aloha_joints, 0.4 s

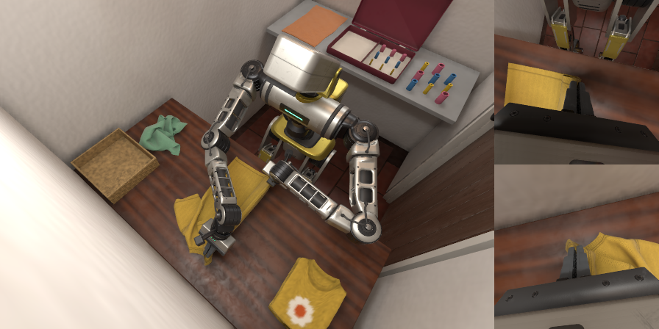R joints 69 -6 -66 55 32 -83 54, 613 33 893, 49 -7 -87, -2 -100 7, 3. L joints 77 35 -89 130 -85 77 -88, 229 39 894, -32 -23 -92, -3 97 -24, 3. Torso joints 388. Base. Camera 695 233 1811, -41 -30 -86, -63 78 3
[1.337, 0.609, -1.560, 2.262, -1.485, 1.336, -1.533, 0.03, 1.213, -0.101, -1.155, 0.958, 0.557, -1.457, 0.944, 0.03, 0.388, 0.000, 0.000, 0.000]

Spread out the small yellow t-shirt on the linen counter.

[1.255, 0.767, -1.630, 2.299, -1.599, 1.292, -1.654, 0.00, 1.183, -0.263, -1.196, 0.717, 0.488, -1.314, 0.972, 0.01, 0.388, 0.000, 0.000, 0.000]
